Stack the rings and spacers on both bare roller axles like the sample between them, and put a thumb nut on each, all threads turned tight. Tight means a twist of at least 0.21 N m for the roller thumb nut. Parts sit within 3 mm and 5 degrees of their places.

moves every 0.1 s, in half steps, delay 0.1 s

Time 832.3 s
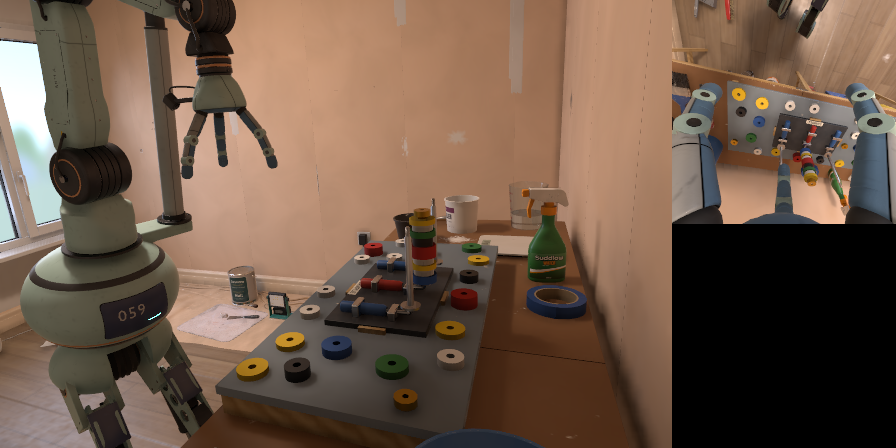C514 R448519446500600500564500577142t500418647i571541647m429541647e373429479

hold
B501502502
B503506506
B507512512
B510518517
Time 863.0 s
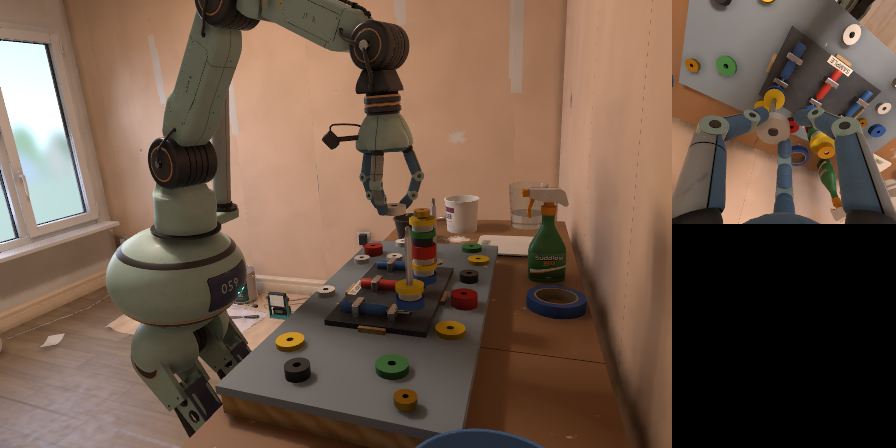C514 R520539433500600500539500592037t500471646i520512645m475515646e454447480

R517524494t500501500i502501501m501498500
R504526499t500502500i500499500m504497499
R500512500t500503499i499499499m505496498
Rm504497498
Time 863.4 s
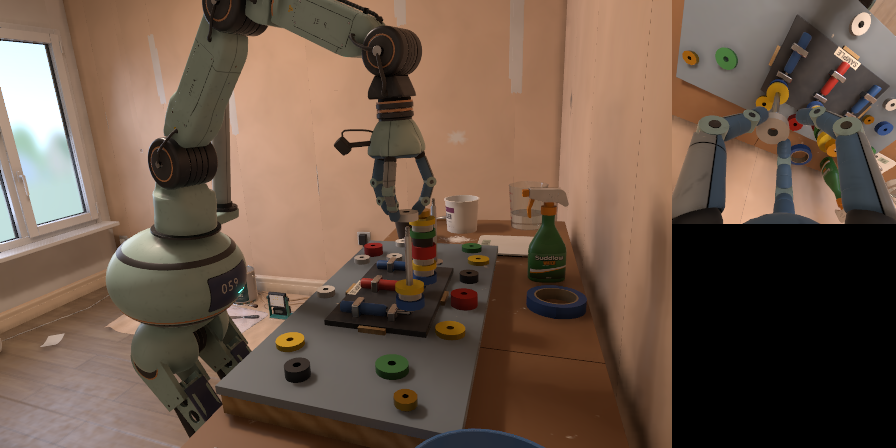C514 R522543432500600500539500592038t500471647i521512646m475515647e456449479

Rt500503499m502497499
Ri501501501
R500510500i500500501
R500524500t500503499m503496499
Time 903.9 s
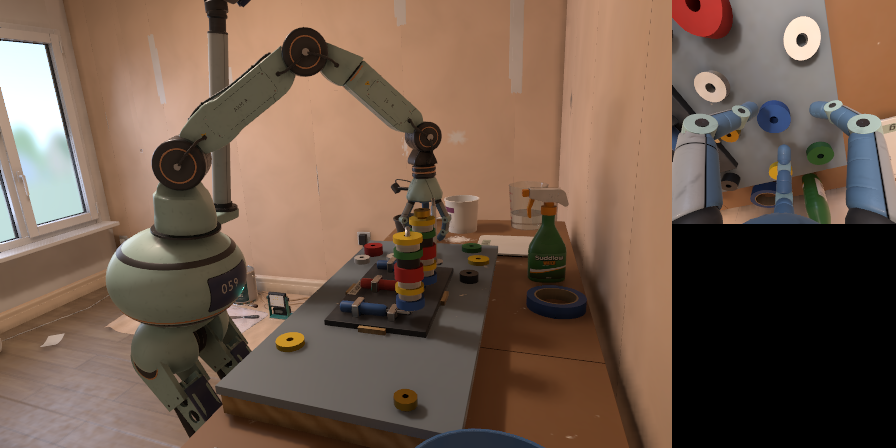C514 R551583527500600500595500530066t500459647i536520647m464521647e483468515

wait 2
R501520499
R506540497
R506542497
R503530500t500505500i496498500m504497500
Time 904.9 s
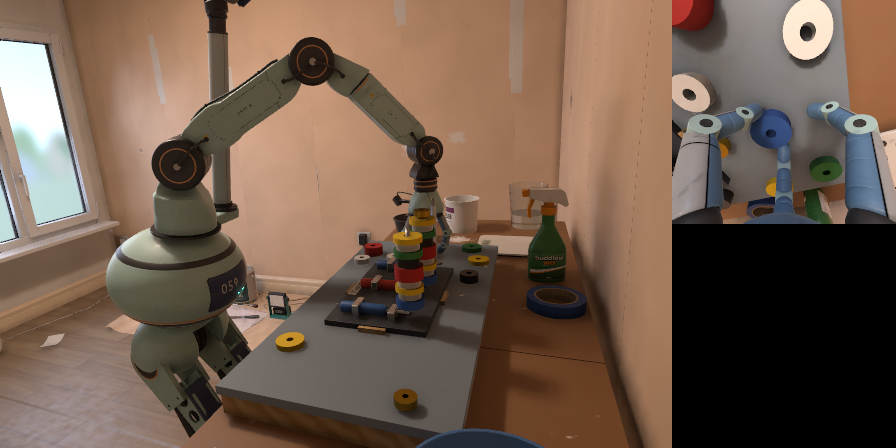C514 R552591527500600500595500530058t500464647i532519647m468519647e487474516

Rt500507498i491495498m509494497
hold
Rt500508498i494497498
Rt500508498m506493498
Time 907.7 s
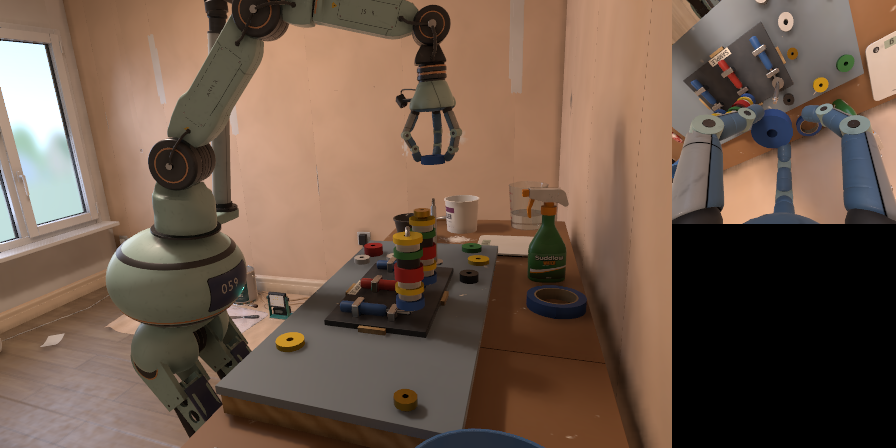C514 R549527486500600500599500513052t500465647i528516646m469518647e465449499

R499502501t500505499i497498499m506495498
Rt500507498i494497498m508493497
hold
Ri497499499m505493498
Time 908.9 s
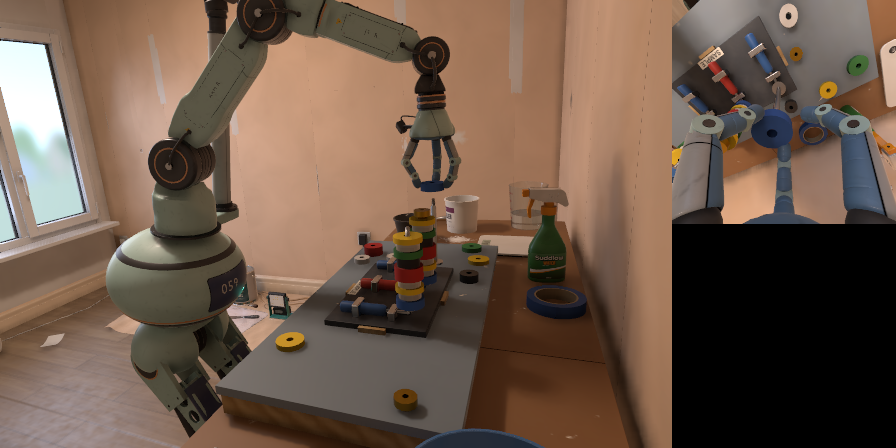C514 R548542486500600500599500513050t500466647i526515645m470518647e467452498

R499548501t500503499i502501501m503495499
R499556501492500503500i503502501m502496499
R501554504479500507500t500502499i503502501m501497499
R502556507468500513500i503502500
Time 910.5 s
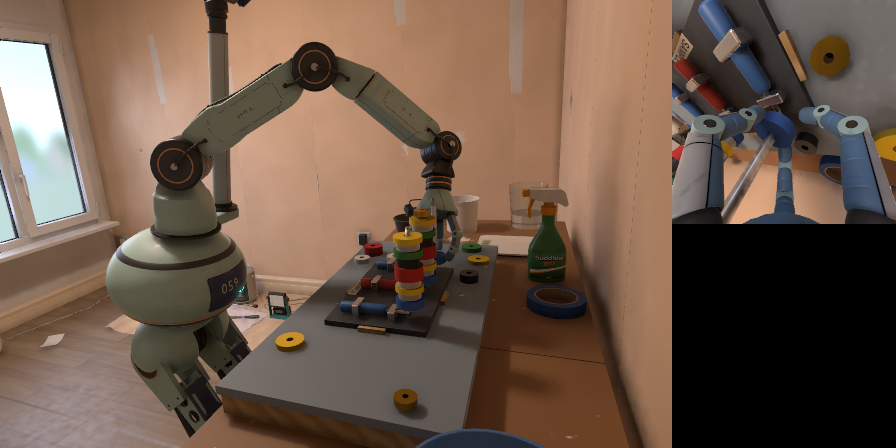C514 R548583486483589458597523508051t500466646i524514645m468520647e489477509

Rt500493500i510506501m493502499
Ri508505501m496501500
Ri505503501m500499500
R500494503t500499500
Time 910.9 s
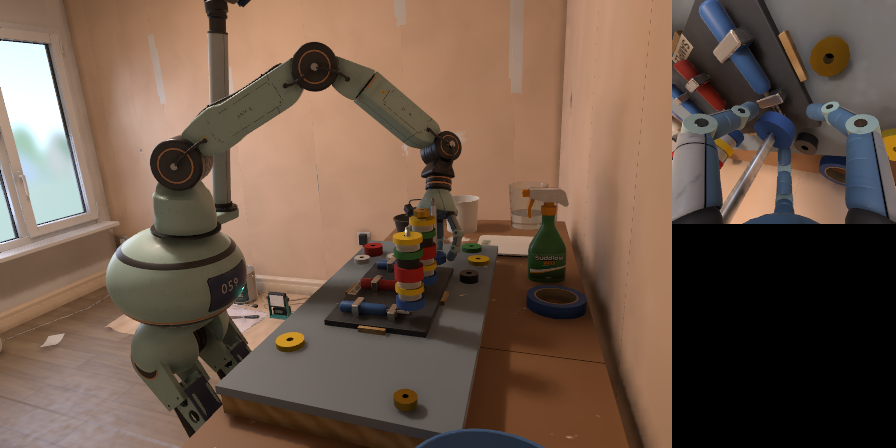C514 R548583486483589458597523508067t500459646i534519646m462522647e489477509

R503480511
R500470523504500499500
R488466541510500496500
R471472558515500493500t500505500i496498500m504497500
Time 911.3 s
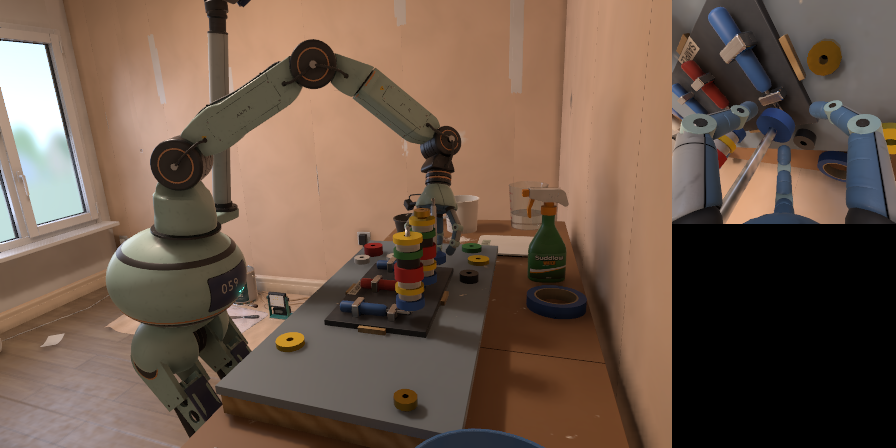C514 R548579489484590460597522509068t500458646i536521647m464521647e486472510

R459484569524502490500
R452496573527502490500t500505500i496497500m505497500
R447498574530500490500i497498499m503498499
R447502572530500490500t500506499i493496498m508496498
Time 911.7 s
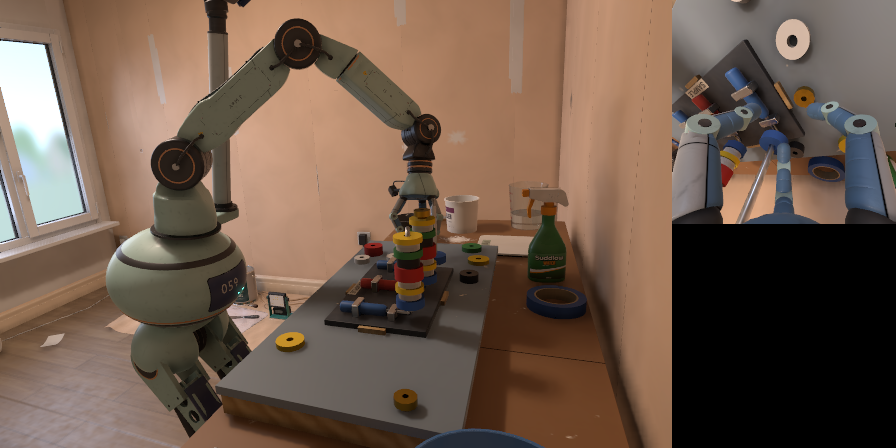C514 R540576503490596473598513511059t500463647i532519647m467519647e480463512

R454510564530500490500t500501500i498499500m502499500
R464520552527500490500i500501501m500500501
R479528527521500493500
R492528509515500495500
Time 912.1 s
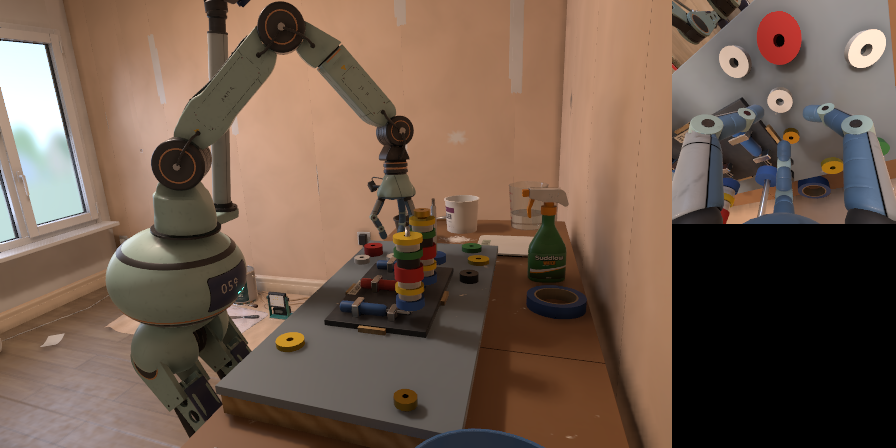C514 R531579518498600493599503513052t500465646i529517646m471517646e472455512

R499516501i501500500
hold
hold
hold
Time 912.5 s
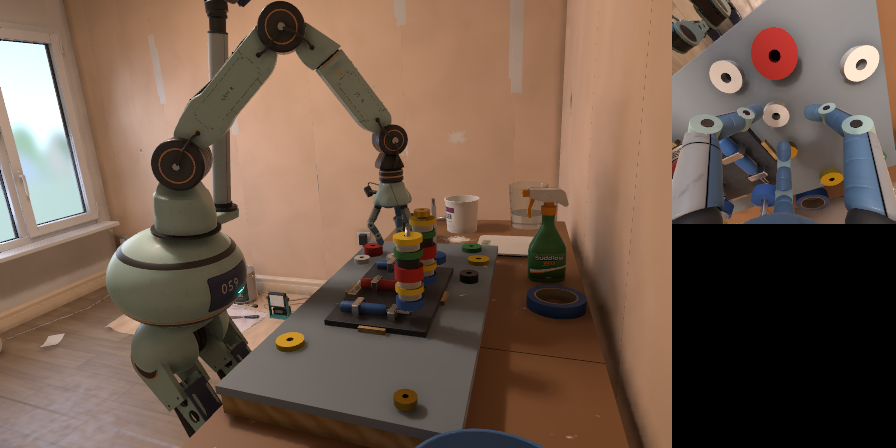C514 R530582519500600500599500513054t500465646i530518647m470517647e473456511

R503524500
R503546500
R501546501
R501532501t500505500i496497500m505497500
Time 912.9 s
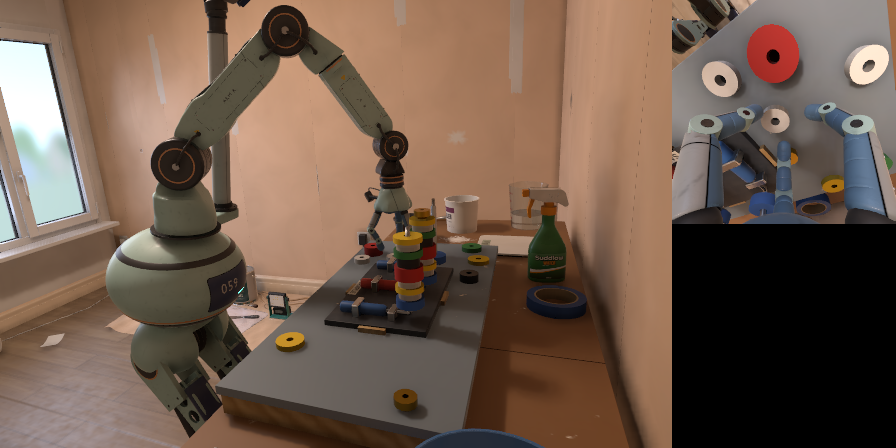C514 R530587519500600500599500513054t500465646i530517647m470517647e476459511

R500518500
Rt500505500i496498500m505497500
R500502500t500501500m502499499
Rt500504499i494497498m506496498
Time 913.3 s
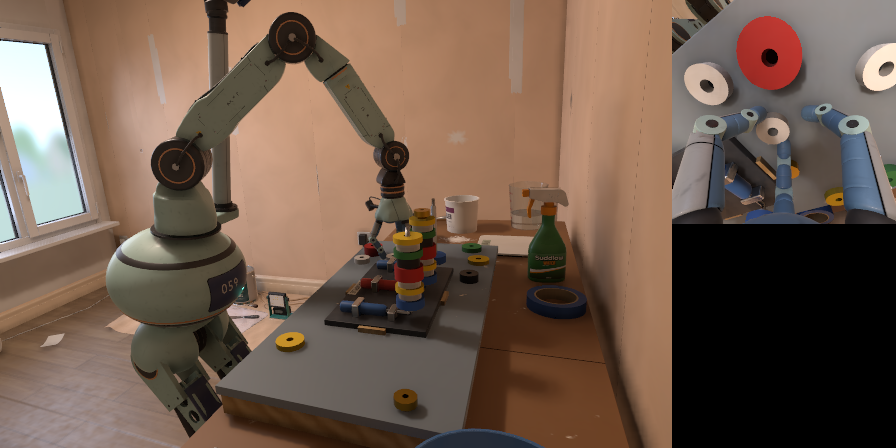C514 R530592519500600500599500513044t500470647i526515647m475515647e478461511

Rt500505498i493496497m507495497
Rt500506498
Ri496498499
Ri498499500
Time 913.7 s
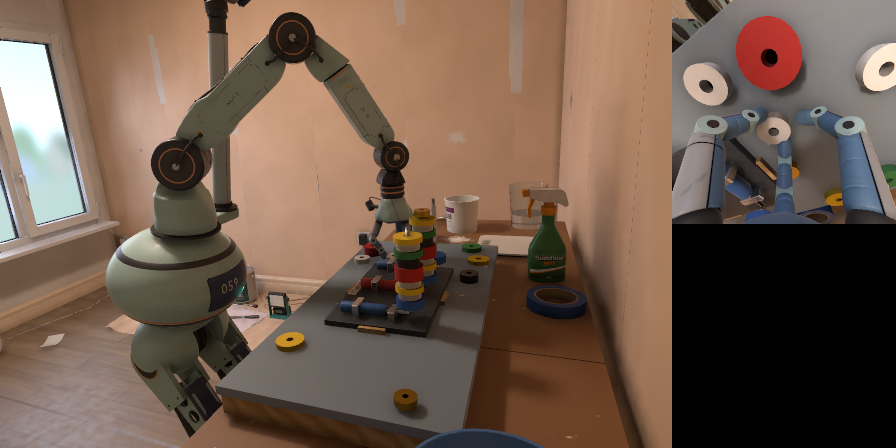C514 R530592519500600500599500513037t500471646i520512644m477515646e478461511

R500496500m504494498
R500480500
R500458500
R500428500
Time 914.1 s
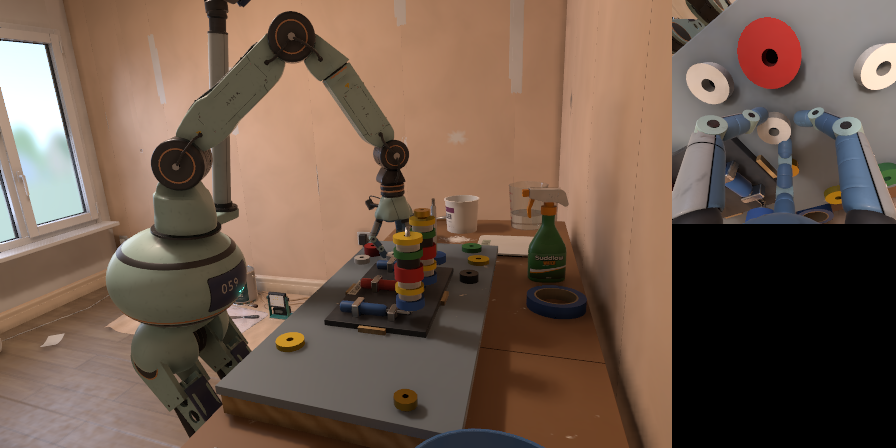C514 R530589519500600500599500513035t500471646i519511644m477515646e476459511

R501404499
R503398497
R507402490
R519414469
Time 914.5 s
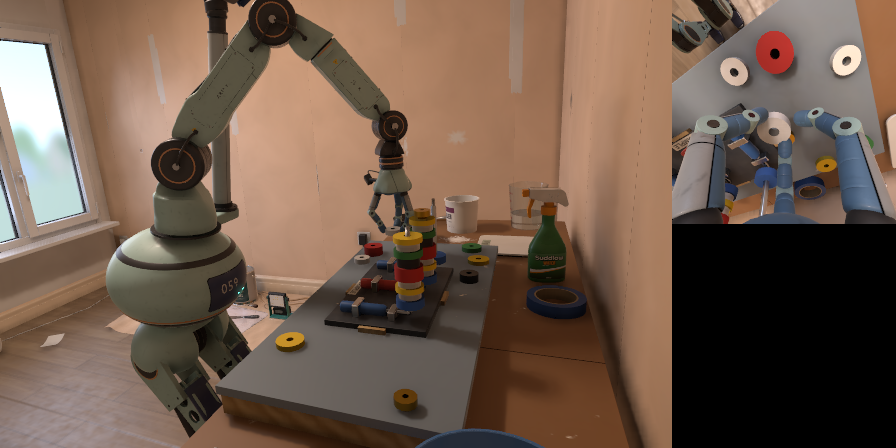C514 R530572519500600500599499513035t500471646i518511644m477515646e467451510

R530428446
R537438430m504493498
R543440421
R544444420
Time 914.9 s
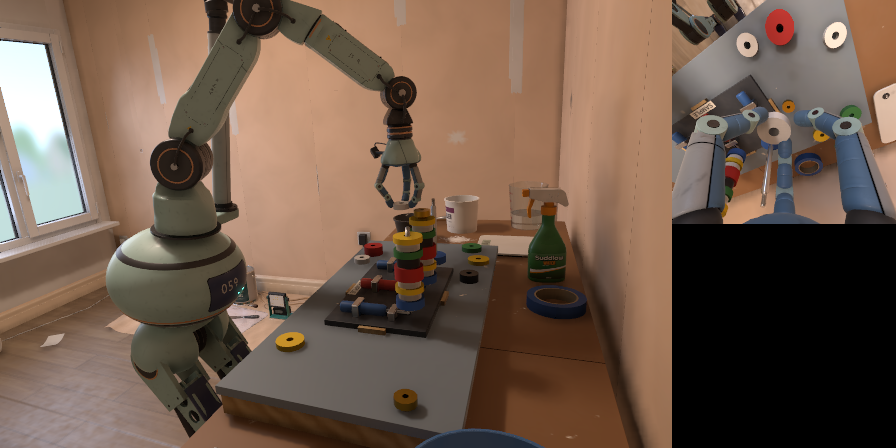C514 R537553506500600500599500513035t500471646i518511644m477514646e463447504

R543446421
R540454427
R534466436
R525492454
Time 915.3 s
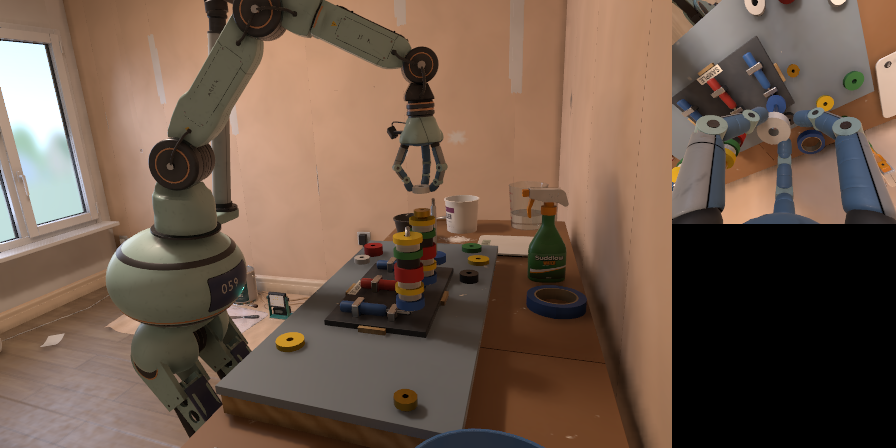C514 R546542490500600501599500513036t500471646i518511644m477514646e466450499

R514512477
hold
R500504500
Rm503493498
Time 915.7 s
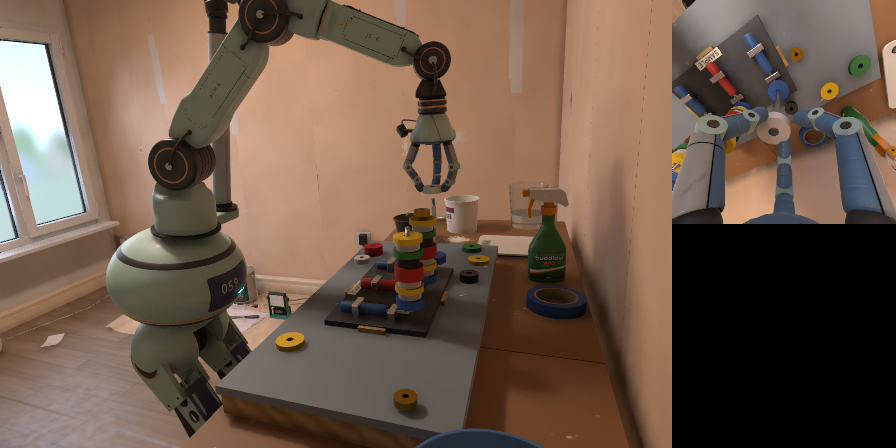C514 R548543485500600500599500513036t500471646i518511644m477514646e468452498

R500500500
hold
hold
R500514500
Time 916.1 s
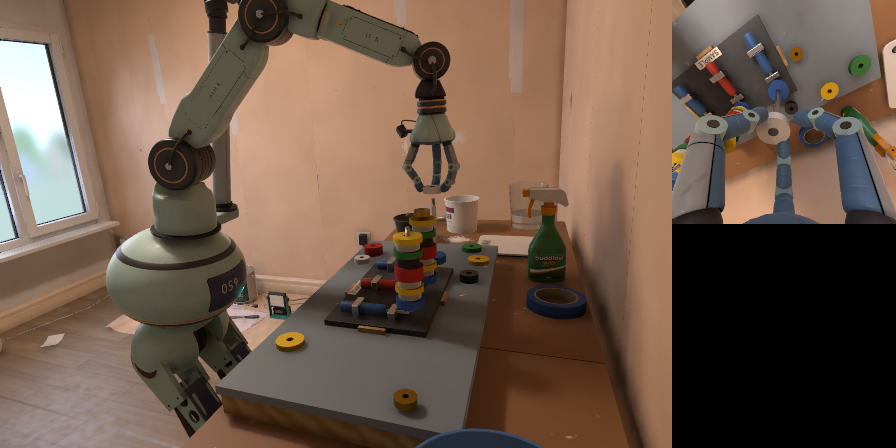C514 R548543485500600500599500513036t500471646i518511644m476514646e468452498

R500530497
R500544497
R499552499497500500500
R500552503485500505500
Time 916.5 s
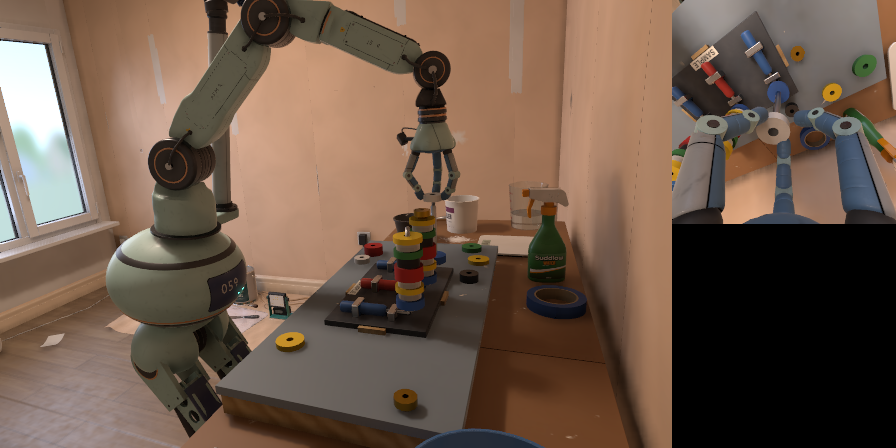C514 R548550485500600500599500513036t500471646i518511644m476514646e470454497

R500552506472500512500
R502556507462500516500
R500560506459500516500
R500558506459500516500
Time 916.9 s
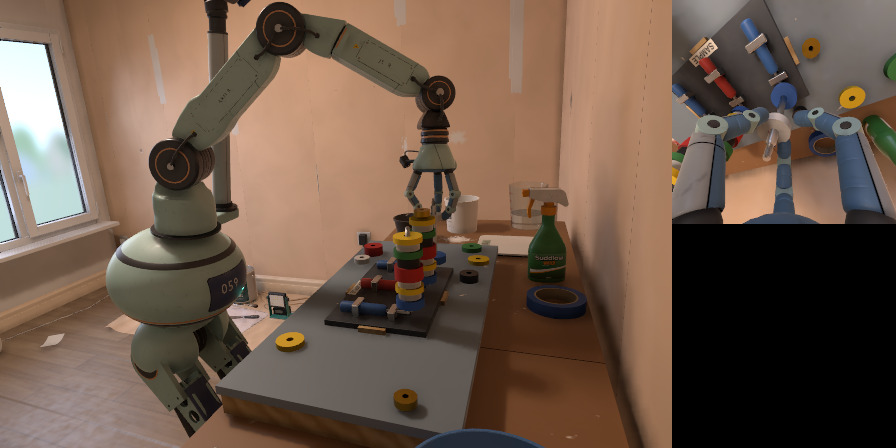C514 R549562485491597478599512512036t500472646i518511644m475514646e479462503

R500556506462500516500
R500554503476500510500
R499552501
R497544500m507494498
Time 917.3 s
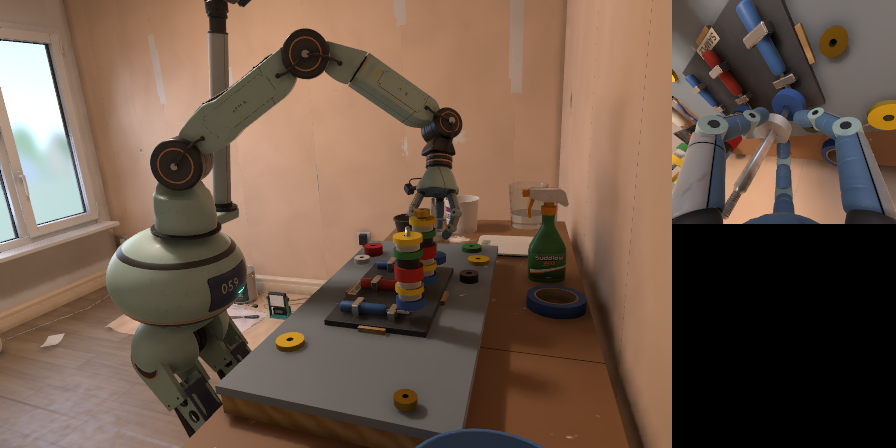C514 R549572485483589459597523508036t500472646i518511644m474514646e486471508

R497534500t500503499m505495498
R497520500t500501500m502498500
R497510500t500499500i501501500m499500500
Rt500496500i503502500m497501500
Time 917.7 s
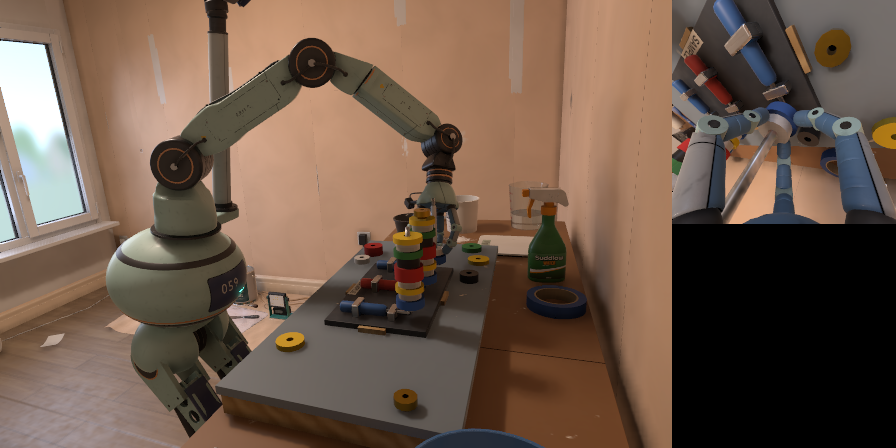C514 R548580485483589458597523508037t500472646i518511644m474515647e488475508

R500502500t500494500i505503500m496501499
Rt500494500i509505501m495502499
Rt500496501i509505502m496502500
R501498501t500494501i510506502m495503500
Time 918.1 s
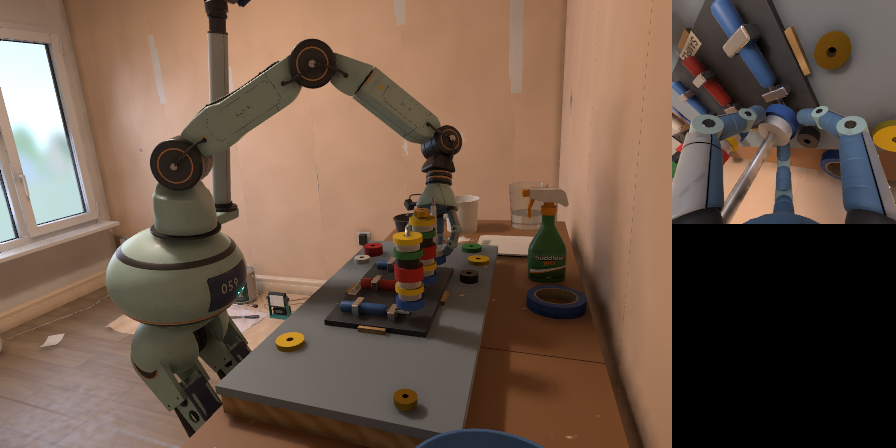C514 R548580485483589458597523508049t500466646i525515645m469517646e488476508

R506490511506500497500t500494500i508505501m496503500
R512482525511500494500t500495500i506503501
R525478538520500491500
R538478545527500490500
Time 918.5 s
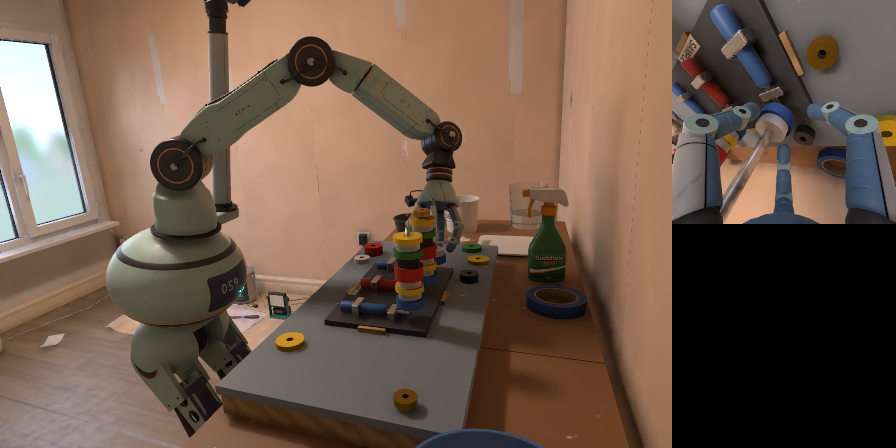C514 R550578488485591462598520509063t500460646i534520646m465520646e487474509

R556492537531500488500
R568510527531500488500
R574522521529500487500
R570526517529500487500
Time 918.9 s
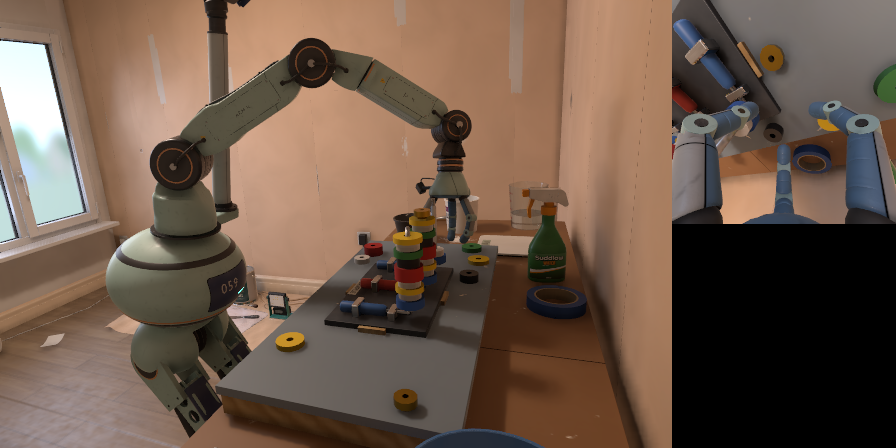C514 R561577497492598482599510512065t500459646i535520647m465520646e489477507

R548526511524500490500
R527524504517500491500
R511516503
R503506500
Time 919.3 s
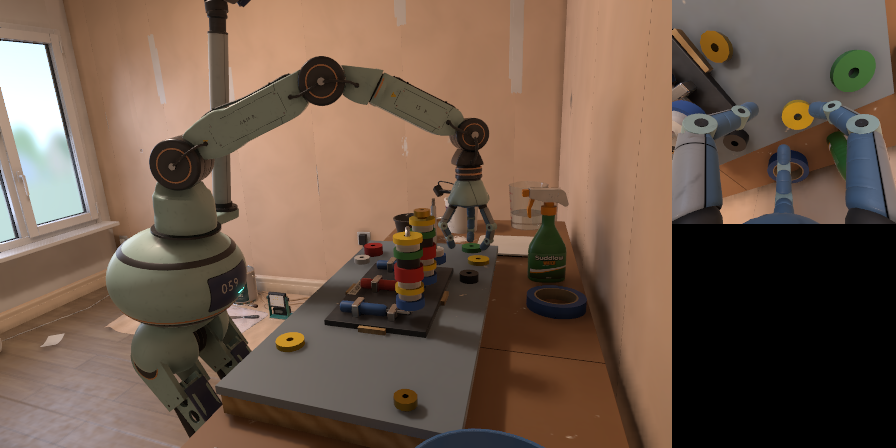C514 R572582500499600499599501513065t500459646i535520647m465520646e493485504

hold
hold
R501522499
R503544497
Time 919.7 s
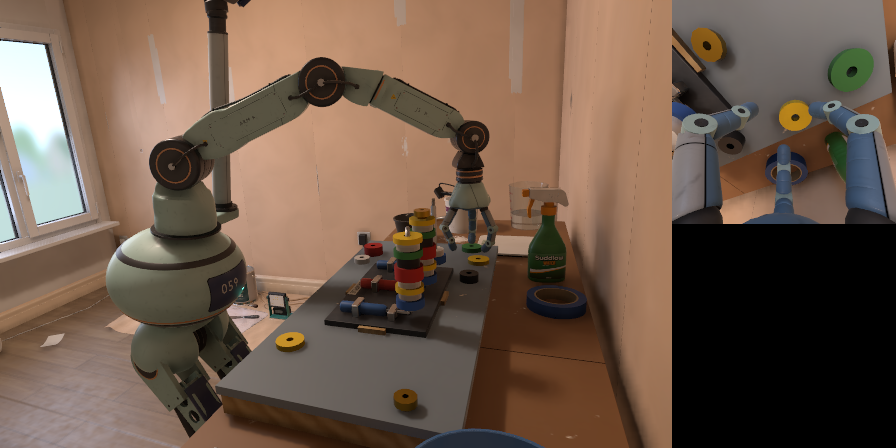C514 R573583500501600500599499513065t500459646i535520647m465520646e493486504

R503544500
R503532500t500505500i495498500m504498500
R500518500
Rt500505500i495497500m504498500
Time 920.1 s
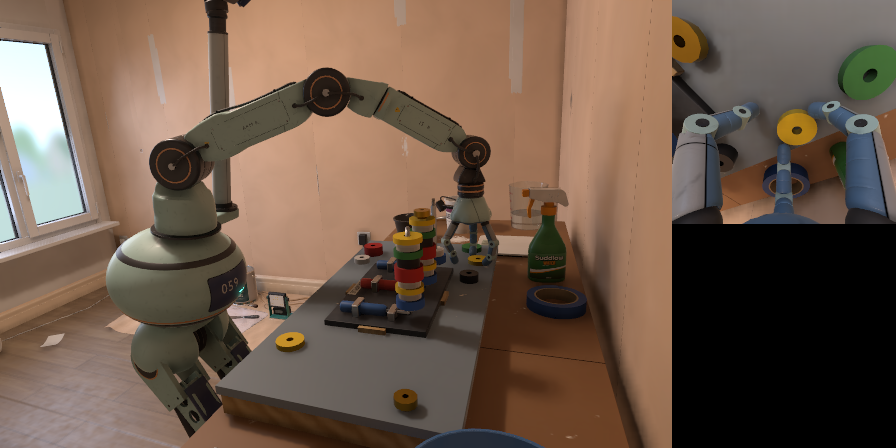C514 R573592500500600500599500513059t500463646i532519647m467519646e495491503

R500502500t500505500i496498500m504498500
Rt500501500i499499499m501500500
Rt500502499i494497498m505497499
Rt500503499i492496498m507497498
Rt500505499i492495498m508496498
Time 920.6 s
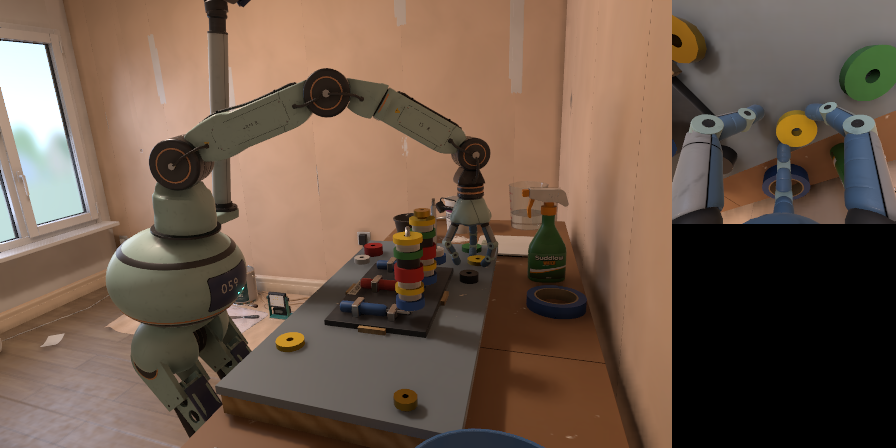C514 R573592500500600500599500513053t500467646i530517646m469517646e495491503

hold
Rt500502500
R500492500
R500472500t500496502i498501501m502501501
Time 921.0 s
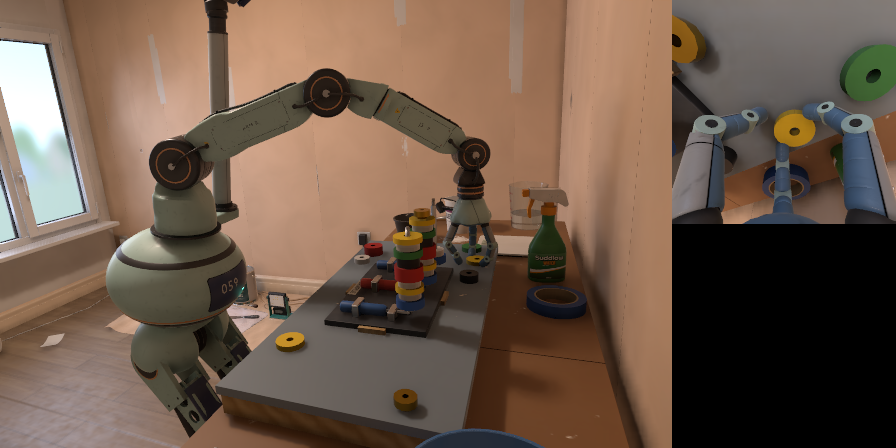C514 R573592500500600500599500513048t500471645i530515646m469515646e495491503

R500446500t500496501i498502501m503502501
R500418500
R500398500i496501500m505501500
R500390500i495500499
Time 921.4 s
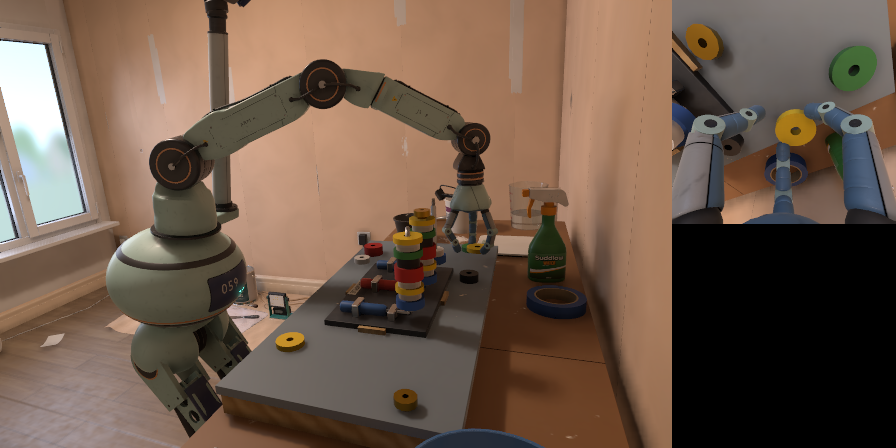C514 R573578500501600500599499513053t500467646i531517647m469517647e492482503

R497392497
R489400492501500501500i494499499m505499499
R471412481m506499498
R444434466i494499498
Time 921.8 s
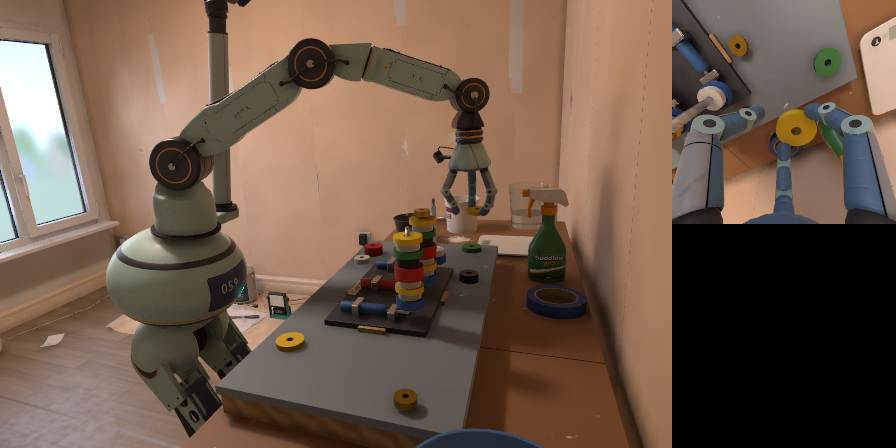C514 R572558499501600500599499513053t500467646i531518647m469517648e488475503

R424448455m507499498
R417454448i493498498
R417460448m507499498
R420468450i492498498
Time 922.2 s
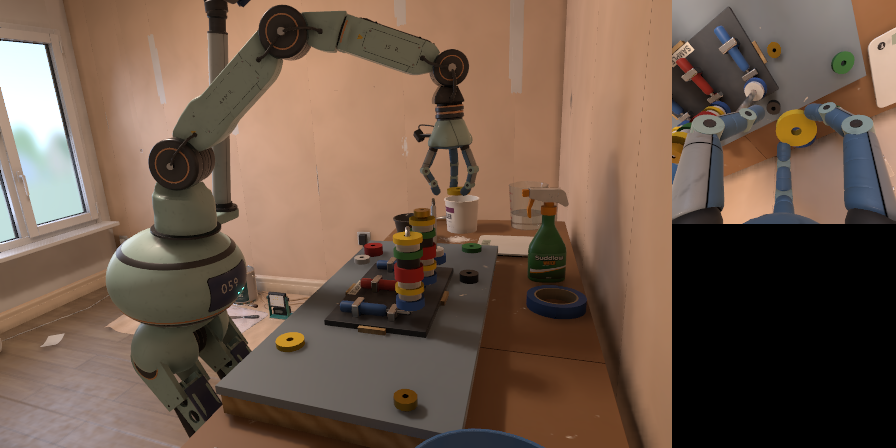C514 R555544489501600500599499513052t500467646i531517647m470517647e471454498

R434482461m507498498
R460504475i491498498m508499498
R481516488
hold
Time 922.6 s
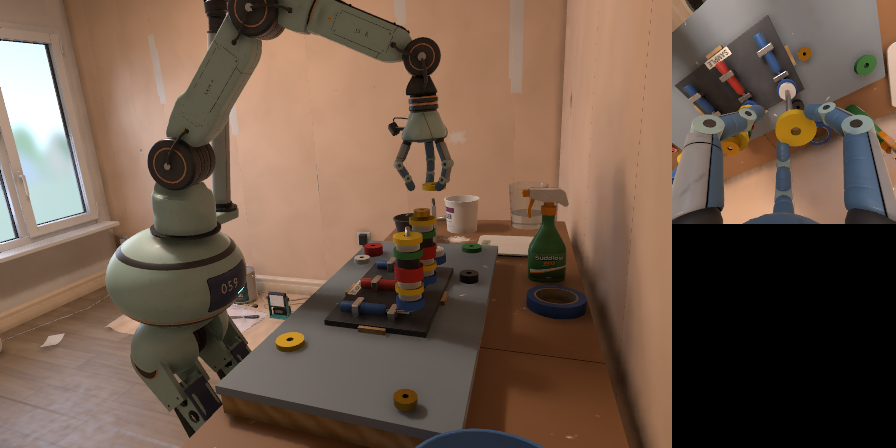C514 R543542481501600500599499513052t500467646i530517647m470516647e463449496

R500504500i490497498
Rm509499498
R500500500
Ri490498497
